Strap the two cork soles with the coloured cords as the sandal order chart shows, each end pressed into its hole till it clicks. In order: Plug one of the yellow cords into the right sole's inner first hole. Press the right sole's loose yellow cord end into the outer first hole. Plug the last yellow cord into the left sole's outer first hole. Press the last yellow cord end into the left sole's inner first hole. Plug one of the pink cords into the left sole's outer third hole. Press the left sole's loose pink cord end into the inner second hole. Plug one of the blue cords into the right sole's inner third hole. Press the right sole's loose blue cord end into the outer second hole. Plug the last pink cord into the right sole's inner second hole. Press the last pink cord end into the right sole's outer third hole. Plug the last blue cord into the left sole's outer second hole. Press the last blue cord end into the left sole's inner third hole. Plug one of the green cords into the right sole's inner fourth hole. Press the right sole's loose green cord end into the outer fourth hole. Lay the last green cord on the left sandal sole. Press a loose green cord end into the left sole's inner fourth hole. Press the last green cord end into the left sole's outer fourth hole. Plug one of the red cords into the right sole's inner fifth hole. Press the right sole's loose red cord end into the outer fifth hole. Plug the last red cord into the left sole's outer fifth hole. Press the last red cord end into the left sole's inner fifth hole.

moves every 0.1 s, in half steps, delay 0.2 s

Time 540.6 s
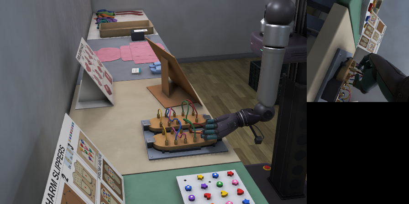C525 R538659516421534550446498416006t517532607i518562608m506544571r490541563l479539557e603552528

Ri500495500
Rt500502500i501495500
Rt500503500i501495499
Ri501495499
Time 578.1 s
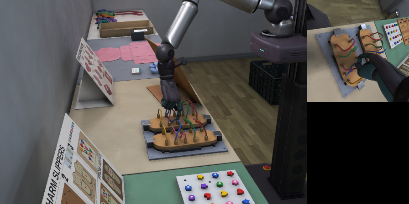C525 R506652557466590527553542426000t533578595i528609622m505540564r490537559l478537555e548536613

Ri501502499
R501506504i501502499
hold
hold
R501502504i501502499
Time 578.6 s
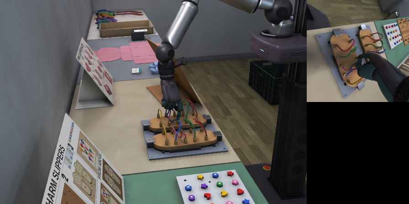C525 R506652557466590527553542426000t533578595i528609622m505540564r490537559l478537555e548536613

R502494502
R502484502i501502499
R502474500
R502458500
R502442498
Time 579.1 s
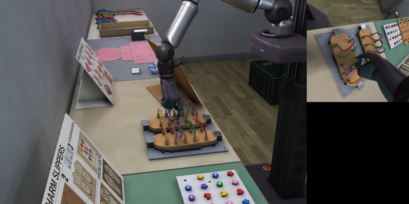C525 R506651557466590528553543427000t533578595i529611621m505540564r490537559l478537555e549535613

R504428499i500499501
R507418497
R517410496i499498501
R530408492
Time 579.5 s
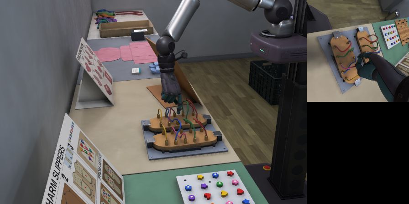C525 R506641557465589528553544427000t533578595i529611621m505540564r490537559l478537555e552527614

R547410490
R564418487
R577428486
R585440488
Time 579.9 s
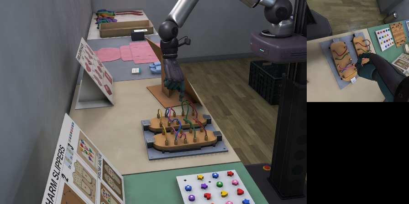C525 R512626555465589528552544427000t533578595i529609622m505540564r490537559l478537555e559516615

R582452489
R574466492
R550480497
hold
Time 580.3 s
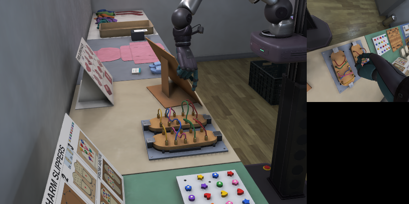C525 R525617553465589528552544427000t533578595i529609622m505540564r490537559l478537555e567506616

hold
hold
hold
Rt500498502m500500501
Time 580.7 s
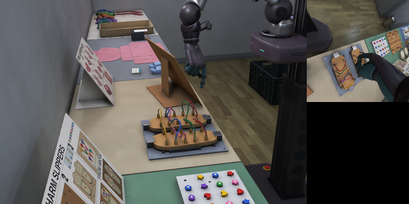C525 R530615552465589528552544427000t533578595i529609622m505540564r490537559l478537555e569504616

Rt499484517i498499501m500498512r500498504
Rt494457530i495498502m500510541r500496524l501496513
Rt489432528i493496502m499541557r498526556l500505540
Rt487432514m499565546r497561558l496539552
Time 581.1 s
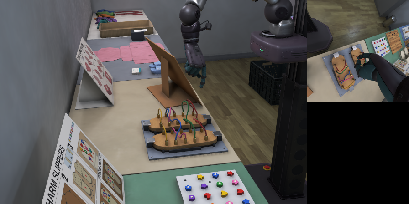C525 R530615552465589528553544427000t532563611i526609623m505538579r490534566l479536557e569504616

Rt487449501i497498501m499556522r498572535l493571532
Rt492472496m499530503r499549507l496558510
Rt496487497m500511499l496532494
Rr500505499l499509496
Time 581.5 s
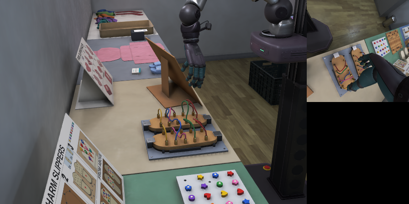C525 R530615552465589529553544427092t518496625i521606624m504600626r488596624l474586609e568504616

Rl499505498
Rr500501500
hold
hold
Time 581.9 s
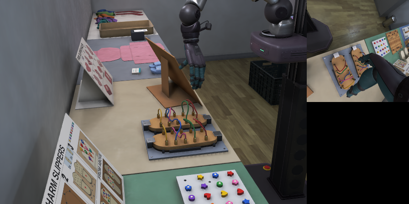C525 R530615552465589528553544427096t515488623i521606624m504606625r488606622l472604602e568504616

hold
hold
hold
hold
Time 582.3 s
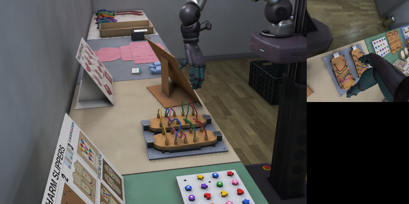C525 R530615552465589528553544427096t515488623i521606624m504606625r487607622l472603603e568504616

hold
hold
hold
hold
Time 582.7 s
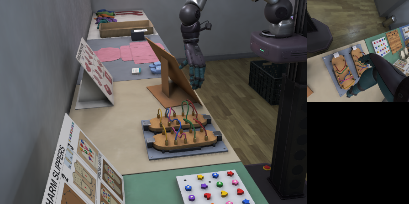C525 R530615552465589528553544427096t515488623i521606624m504606625r487607622l472603603e568504616

done
